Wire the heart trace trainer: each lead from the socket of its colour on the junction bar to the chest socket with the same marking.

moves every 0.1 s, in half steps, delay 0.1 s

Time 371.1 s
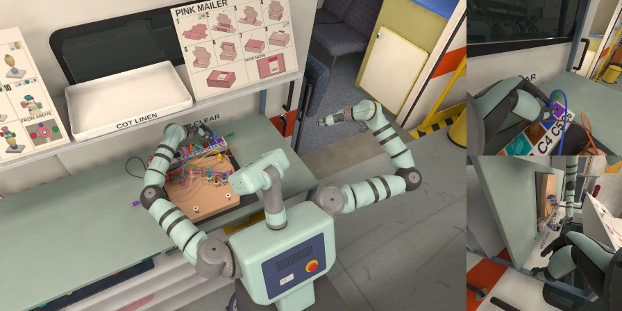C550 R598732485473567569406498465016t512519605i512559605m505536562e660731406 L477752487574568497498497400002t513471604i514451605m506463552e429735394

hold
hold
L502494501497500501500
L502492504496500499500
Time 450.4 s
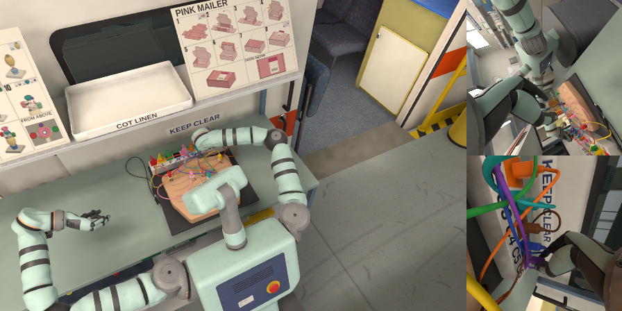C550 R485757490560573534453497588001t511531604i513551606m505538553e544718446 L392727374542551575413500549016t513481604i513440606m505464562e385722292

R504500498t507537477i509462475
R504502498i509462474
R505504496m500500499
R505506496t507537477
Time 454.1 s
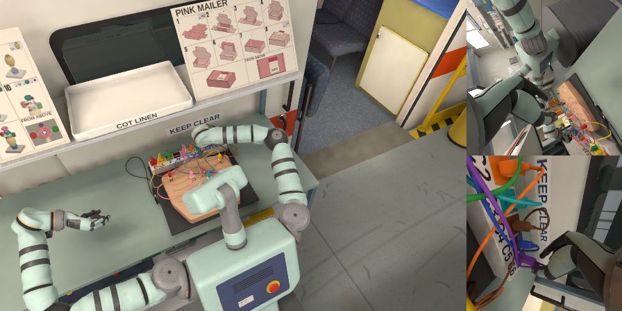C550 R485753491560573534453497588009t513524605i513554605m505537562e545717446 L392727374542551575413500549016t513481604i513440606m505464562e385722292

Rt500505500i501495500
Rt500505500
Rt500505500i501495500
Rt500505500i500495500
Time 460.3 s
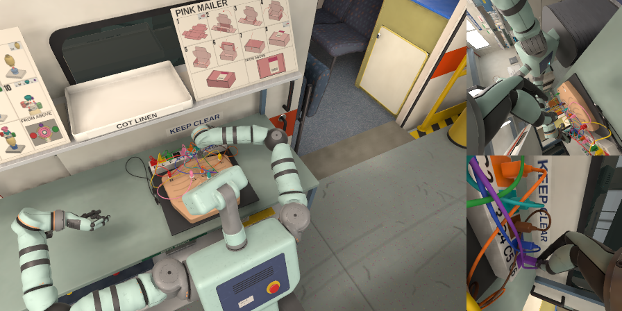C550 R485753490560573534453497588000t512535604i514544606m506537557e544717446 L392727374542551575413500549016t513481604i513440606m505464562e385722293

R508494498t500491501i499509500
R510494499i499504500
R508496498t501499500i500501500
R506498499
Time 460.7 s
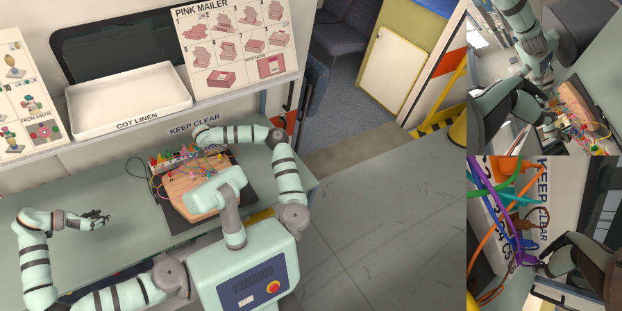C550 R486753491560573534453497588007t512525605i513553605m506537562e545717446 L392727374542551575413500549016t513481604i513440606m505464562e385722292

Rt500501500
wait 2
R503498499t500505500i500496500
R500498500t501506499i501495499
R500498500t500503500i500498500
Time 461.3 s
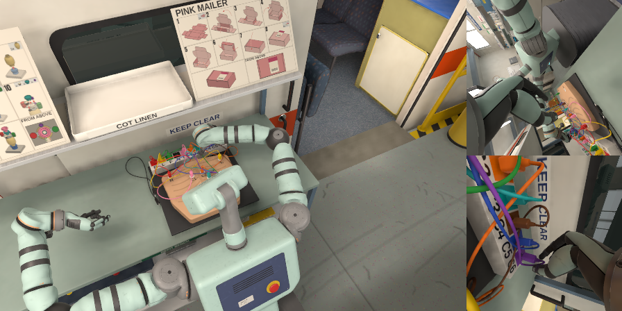C550 R486753491560573534453497588005t513527605i513552605m506537562e546717446 L392727374542551575413500549016t513481604i513440606m505464562e385722292

Rt500504499i500496499
Rt501511496i502490496m500500498
Rt500502500i500499500m499500500
R503500499t500509497i501492497m500500499
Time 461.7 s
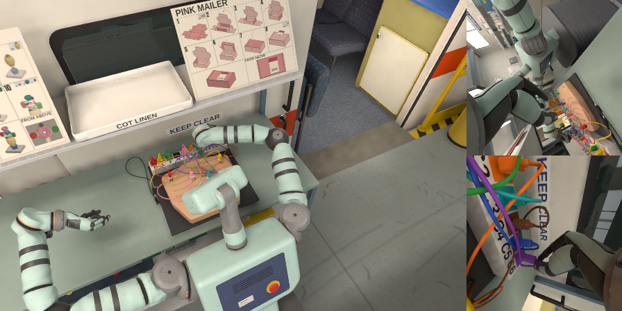C550 R486753491560573534453497588000t513532604i514547605m506537562e545717446 L392727374542551575413500549016t513481604i513440606m505464562e385722292

R503502499t501516494i502485494m500500497
R503504499t502519492i503482492m500500497
R503506499t502517493i503484493
Rt503515494i503486494m500500497
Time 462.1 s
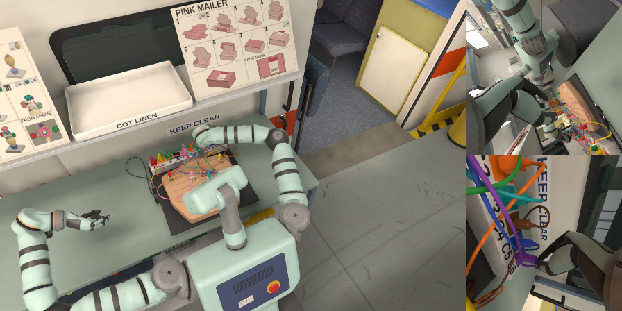C550 R486753491560573534453497588000t512533604i514546605m505537559e545717446 L392727374542551575413500549016t513481604i513440606m505464562e385722292

Rt502513495i501487495
Rt502511496i500488495
Rt502510496i500489495m500500498
Rt503509497i502490496m500500498
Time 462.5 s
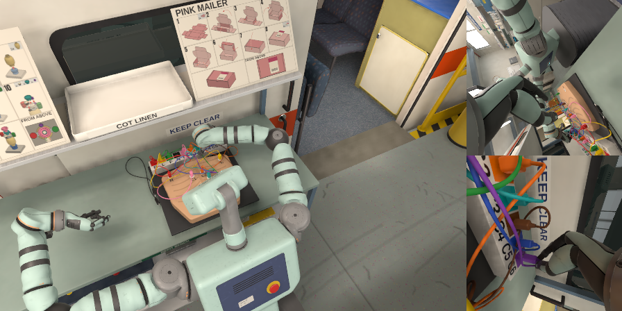C550 R486753491560573534453497588000t511534603i514547605m505537556e545717446 L392727374542551575413500549016t513481604i513440606m505464562e385722292

R504502498t503508498i501491497m500500498
Rt503509497i501490496m500500498
R503506495t503510497i501489496
R503508495t503509497i502490497m500501498
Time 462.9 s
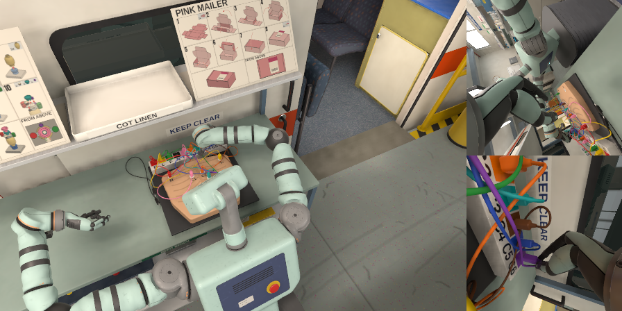C550 R486754491560573534453497588000t511534604i513547605m505537554e545717446 L392727374542551575413500549016t513481604i513440606m505464562e385722292

R505510496t503507497i502492497
R504512498t503506498
R503514499t503504499i501494498
R503516499t503505499i501493498m500499501
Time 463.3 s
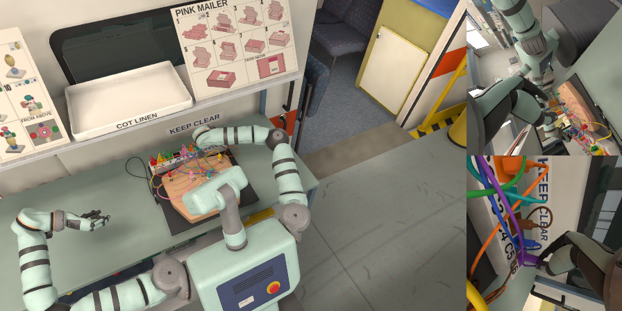C550 R486754490560573535453496588000t511534603i514548605m505538553e545718446 L392727374542551575413500549016t513481604i513440606m505464562e385722292

Rt503509497i502488496
Rt503511496i502486495
R504514501t503510497i502487496
Rt503508497i502488496m500501499
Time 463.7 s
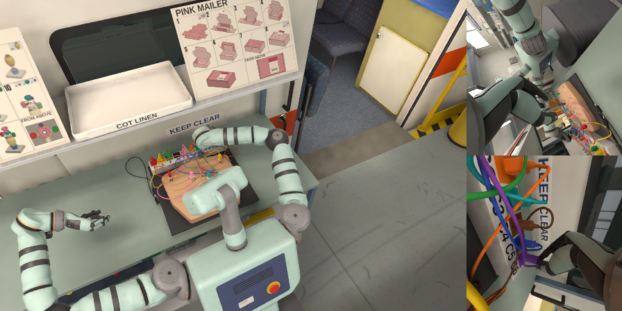C550 R486754490560572535453496588000t510535603i513548605m506537553e545718446 L392727374542551575413500549016t513481604i513440606m505464562e385722293

Rt503507498i502489497
Rt503505498i501491497
Rm500500501
Rt504512496i503484494m500499502
Rt504518492i504478490m500499501
R507516497t505518492
hold
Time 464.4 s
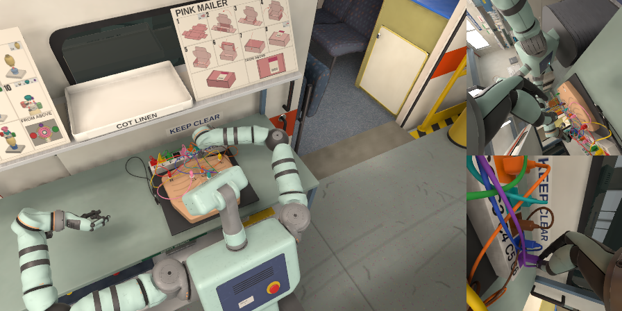C550 R486754491560572535453496588000t510536603i513549606m506537554e545718446 L392727374542551575413500549016t513481604i513440606m505464562e385722293

R506518499i504478490m500501499
hold
R506516499
hold
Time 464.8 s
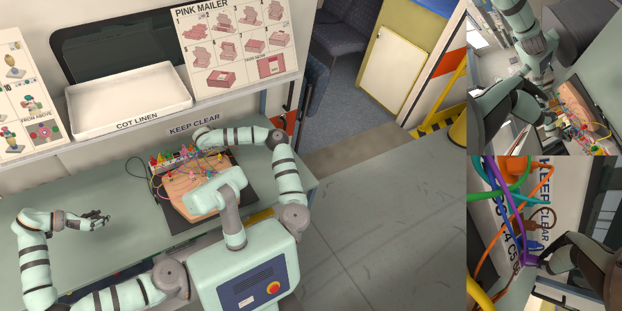C550 R486755490559573535453496588000t511536603i513549605m506538553e545718446 L392727374542551575413500549016t513481604i513440606m505464562e385722293

hold
R506506502 L504502505488496499500
R506498502t504510496i503485494m500500501 L506508509476492500500
R504496501t502495500i500500499m500499505 L512514515464488500500
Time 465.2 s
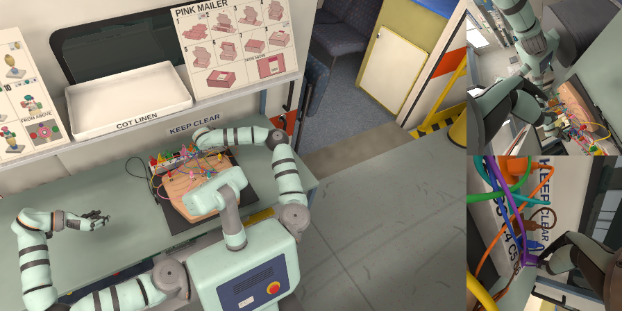C550 R486755490559573535453496588000t511536603i513548605m506538553e545718446 L392727374541554574412502548016t513481604i513440606m505464562e385722293

R504494498t501486501i499510500m500499506 L517520518452484499500
R492486490t500485501i498512500 L519522525448484499500
R478470483t500487501i498513500 L522522532448484499500
R463440473t500494500i499505500m500500502 L525524538448482499500
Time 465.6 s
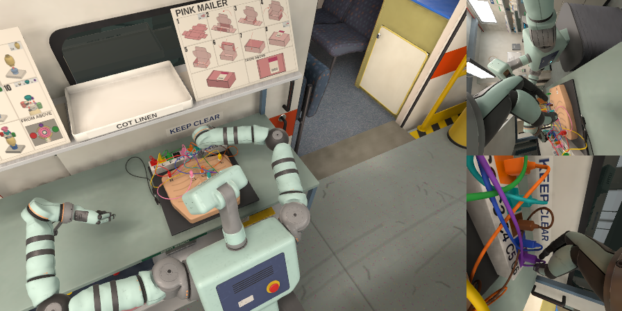C550 R485754490560573534453497588008t512525604i513554605m506537558e545717446 L394733378535575556408517535016t513481604i513440606m505464562e383721299

R463412465500496500500i500501500 L529526543448482499500
R506414463500486500500m500500502 L532526548448482499500
R561434464499478502500 L535526552447482500500
R602462470499478502500m500500502 L539526557447482500500
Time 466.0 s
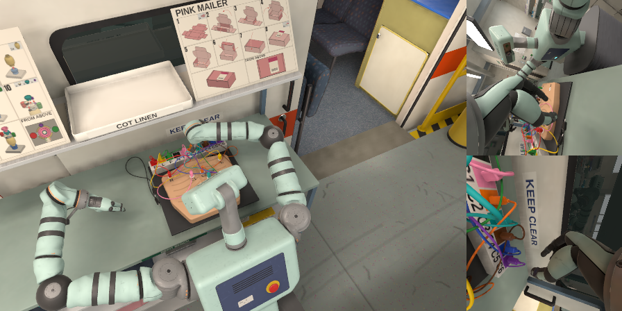C550 R480738483558573537449497586016t512519604i512560605m506537560e542709442 L399740387531591526405528514016t513481604i513440606m505464562e379720312

R621484478500482500500 L539526557448482499500
R626494481498484499500 L534526557448482499500
R627498480498486499500 L531524555450482500500e509500590
R628498478498488499500 L530518552450482500500e513502588
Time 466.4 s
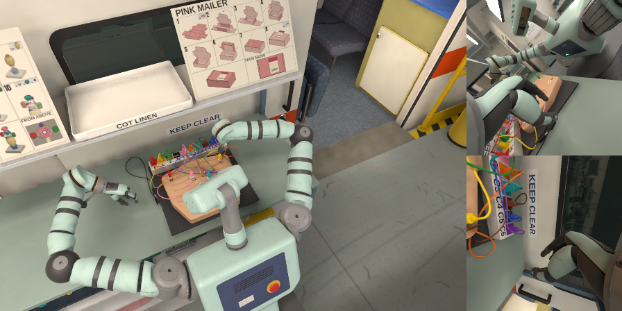C550 R507733478550573546435497576016t512519604i513559605m506537562e578710439 L408747400531594487405529486016t513481604i513440606m505464562e378722336

R628496478498488499500 L531510547450482500500e515506585
R628496478498488499500 L529510543448484499500
R628496478498486499500 L524516540448482499500
R627496480498484499500 L519528532450482500500
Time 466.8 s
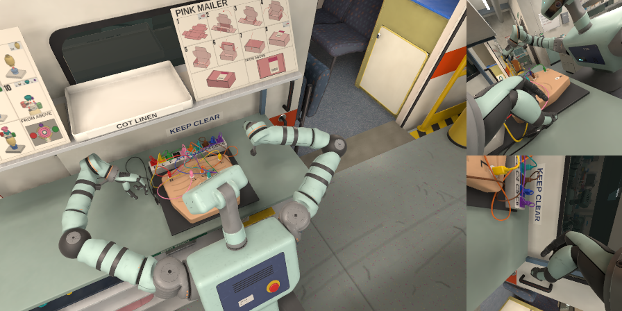C550 R530733474546573550429497570016t512519604i513559605m506537562e599714429 L413749409534584459408521467016t513481604i513440606m505464562e381722349

R624494480500484500500 L514540526450484500500
R610492480500482500500e575540389 L507556519455486499500
R590492484498482499500e551540409 L504568512464488500500
R560496490498486499500 L501554506478492500500
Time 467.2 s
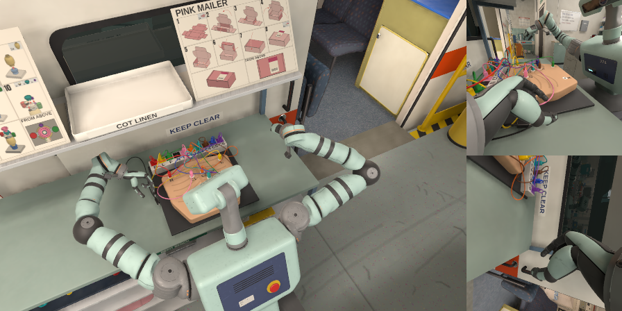C550 R556732470539573556420497560016t512519604i513559605m506537562e622723404 L416757414541563435413506451016t513481604i513440606m505464562e385728361

R533496494500492500500 L499532502490496501500
R513496495501496498500 L498512499497498501500
hold
hold
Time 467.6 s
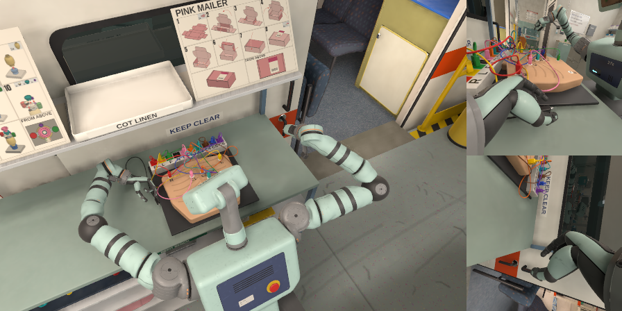C550 R565732469535573559415497553016t512519604i513559605m506537562e626727394 L416766416544556430415500447016t513481604i513440606m505464562e385732363

hold
hold
hold
R498496499 L501496496
hold
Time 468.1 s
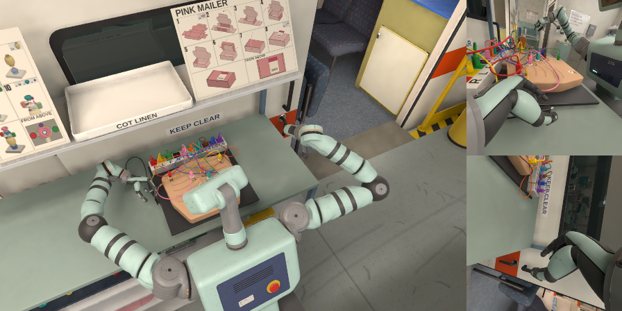C550 R565732469535573559416497553016t512519604i513559605m506537562e626727394 L416766416544556430415500447016t513481604i513440606m505464562e385732363

R499496497
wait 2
L502508497
L503520495
L503522495
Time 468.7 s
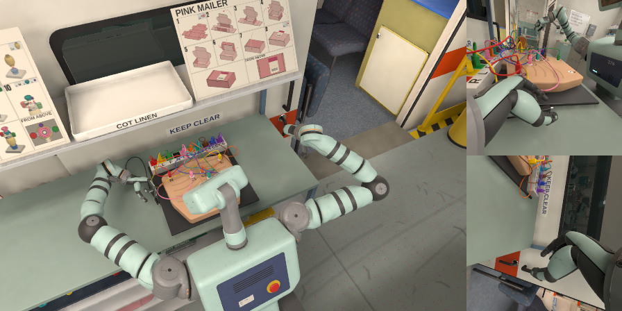C550 R565731469535573559416497553016t512519604i513559605m506537562e626727394 L416766415544556430415500447016t513481604i513440606m505464562e385733363

L503518495
L502512497
L501506498
hold
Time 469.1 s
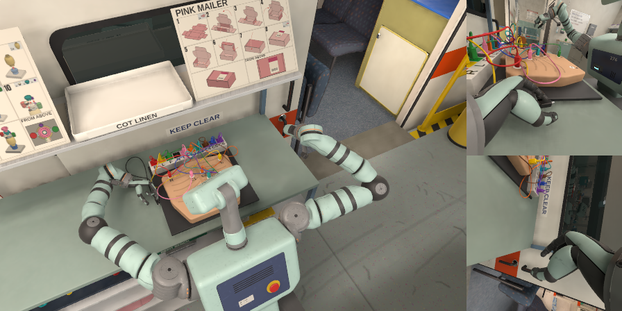C550 R565731469535573559416497553016t512519604i513559605m506537562e626727394 L417771415544556430415500447016t513481604i513440606m505464562e385735363

L501502496
hold
Li498500499
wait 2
L498500496i498500500
L496498492
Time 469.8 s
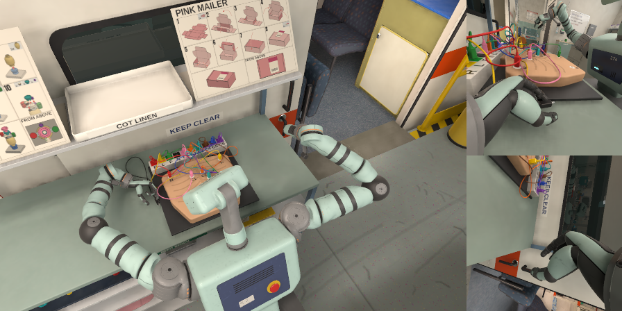C550 R565732469535573559416497553016t512519604i513559605m506537562e626727394 L417771415544556430415500447016t513481604i513441605m505464562e385735363

L496498485
L496500478
L493500474
L493500471
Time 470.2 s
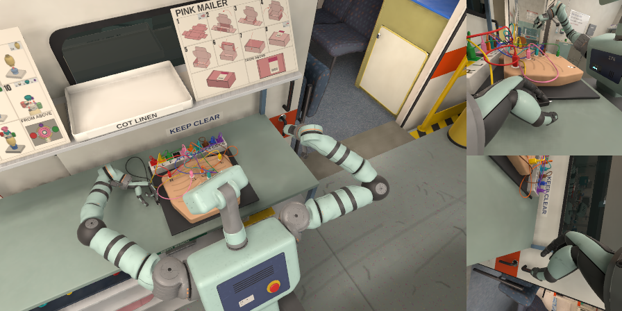C550 R565732469535573559416497553016t512519604i513559605m506537562e626727394 L416771413544556430415500447017t513481604i512440605m505464562e384734361

L491500470
L492498473
L495494482i501500500
L498492489
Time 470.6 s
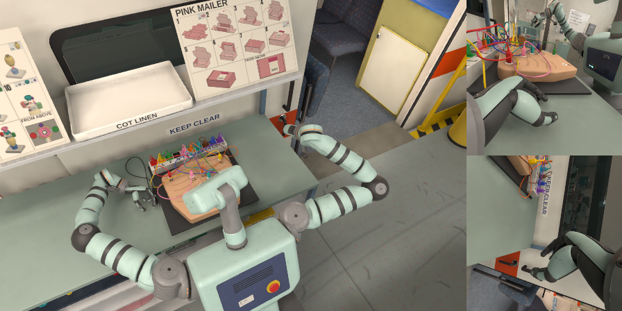C550 R565731469535573559416497553016t512519604i513559605m506537562e626727394 L414771407544556430415500447016t513481604i512441605m505464562e381733356

L501490496
L503486499
L503484502
L505486503
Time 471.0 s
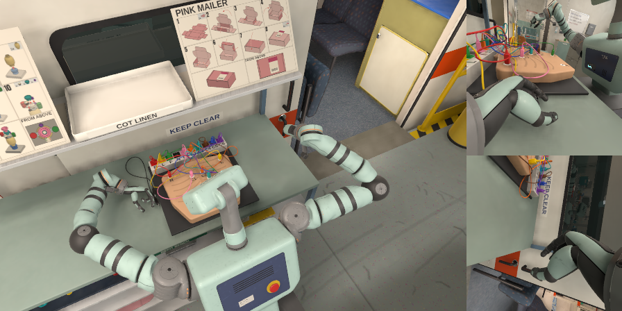C550 R565731469535573559416497553016t512519604i513559605m506537562e626727394 L414769407544556430415500447016t513481604i513441605m505464562e381732355

hold
L503494499
L501496498
hold
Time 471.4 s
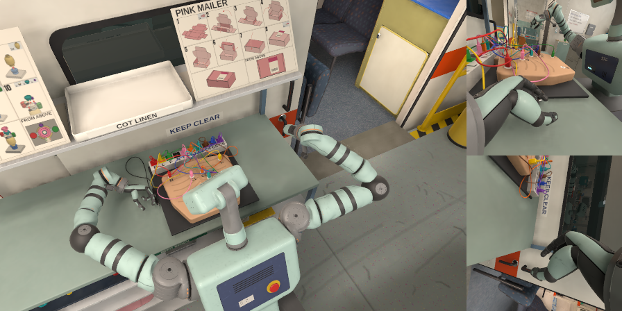C550 R565731469535573559416497553016t512519604i513559605m506537562e626727394 L415768407544556430415500447016t513481604i513441605m505464562e381732355

L502498501502500501500
L506496516510500507500
L509494533518498512500
L510496538523498513500
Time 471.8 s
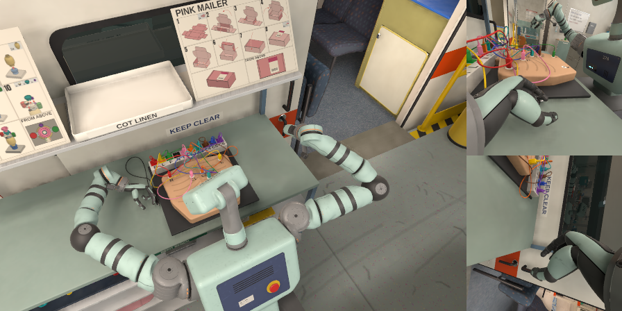C550 R565731469535573559416497553016t512519604i513559605m506537562e626727394 L415768409543559432415500447016t513481604i513441605m505464562e382732356

L510502536523500513500
L506510523513500509500
L502514508505500503500
L500512500
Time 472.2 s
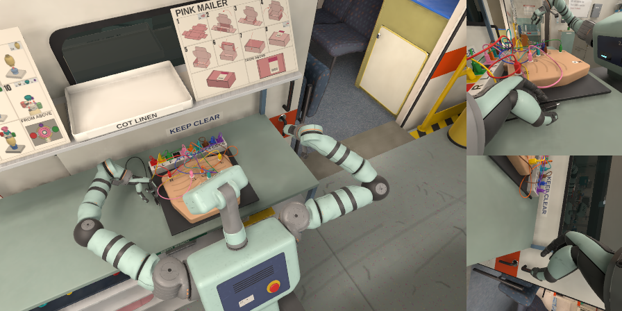C550 R565731469535573559416497553016t512519604i513559605m506537562e626727394 L417769417538571441416500446016t513481604i513441605m505464562e383731360

L497506498
L498504496
L497504493
L496506492
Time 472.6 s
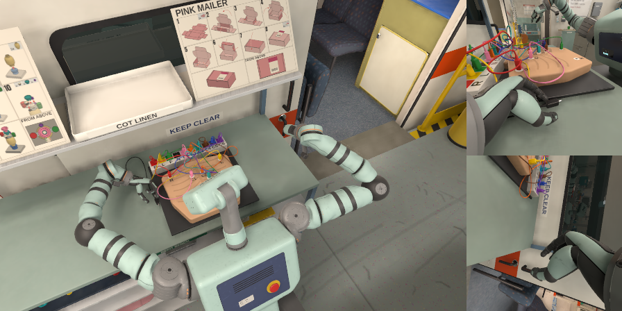C550 R565731469535573559416497553016t512519604i513559605m506537562e626727394 L417771417537572441416500446016t513481604i513440605m505464562e383732360

L495508489i499501500
L493508486
L492510480e497496493
L491510477i498504500
